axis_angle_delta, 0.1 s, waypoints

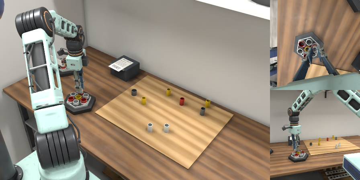R 432 397 80, 0 0 -100, 86 51 0, 20. Base. Camera -261 -518 907, 61 51 -60, 65 -76 1

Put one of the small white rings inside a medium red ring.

position: 0.0 0.0 -0.7; rotation: 0.84 -0.22 0.50 0.1; gripper: 1.6
base: 0.0 0.0 0.0
